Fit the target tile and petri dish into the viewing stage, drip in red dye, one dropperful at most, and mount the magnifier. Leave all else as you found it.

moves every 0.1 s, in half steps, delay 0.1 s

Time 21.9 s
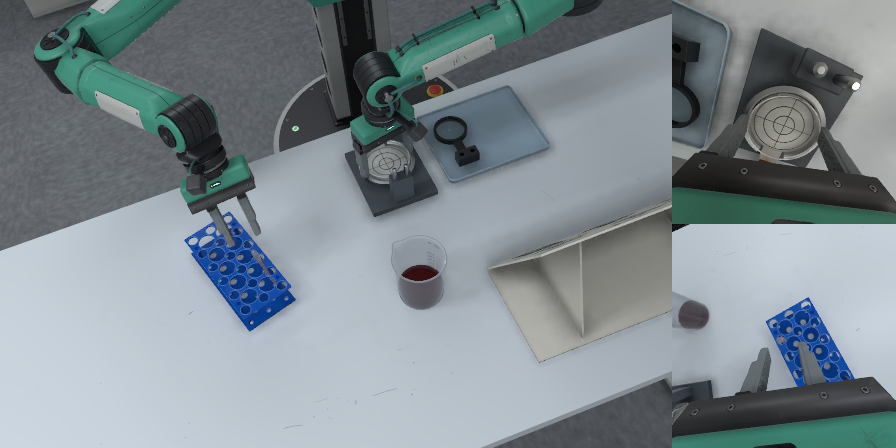C554 R427767437526588459406514470036e347737522 L487794493499600500415500447089e572725528

R518538481502498500500 L502486501
R521546478 L505472503
R520540480 L520464505498502500500
R512528489500500500464 L541468506500506500464
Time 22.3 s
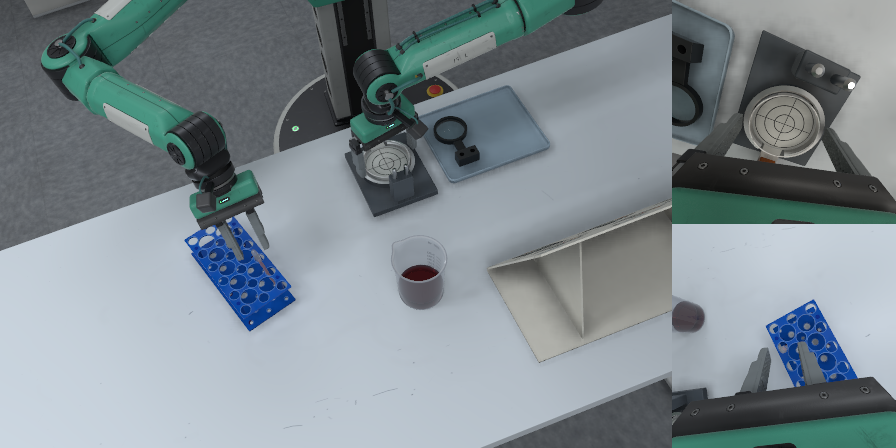C554 R430775433526588460406514469036e350740520 L488792493500600500415500447105e572724528

R507512496 L568480509500508500500
R502502500498500500500 L592496512500510500500e577498534
L607502514500512500500e588498544
L613504514500514500500e587500550
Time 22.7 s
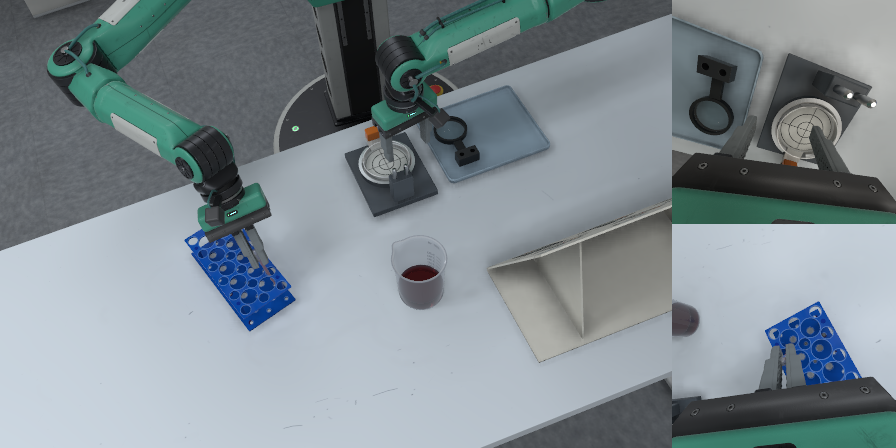C554 R432779431526588460406514469006e352741518 L500788494499600500412499452069e584722533

L613504514500514500500e584500555
L613502512502514500500
L608502511501512498500
L600504513500510498500
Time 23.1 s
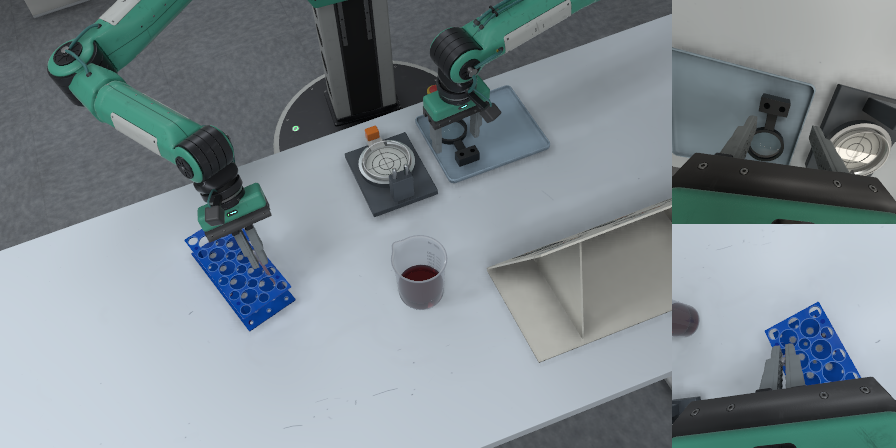C554 R432779431526588460406514469005e352742518 L523789497499600500408499461069e602722545

L575502512500508500500
L550500508500506500500
R500498502 L523500502
hold
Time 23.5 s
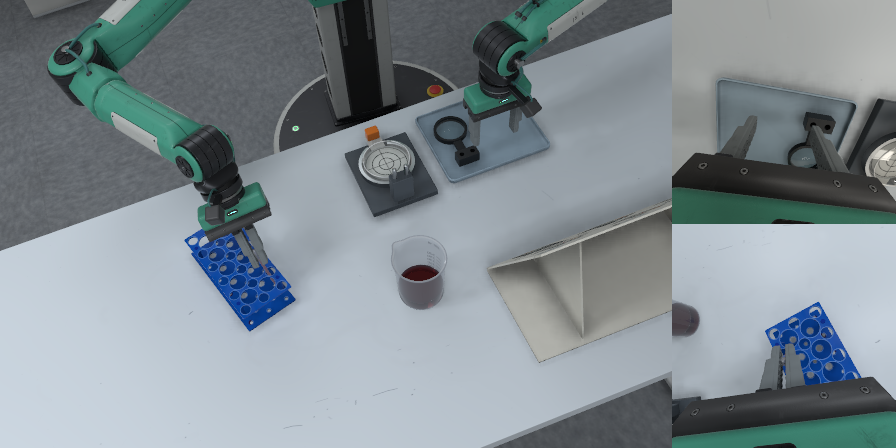C554 R432779431526588460406514469005e352742518 L539790499499600500406499467069e613723555

L500498502
hold
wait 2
R500484502
R500466502
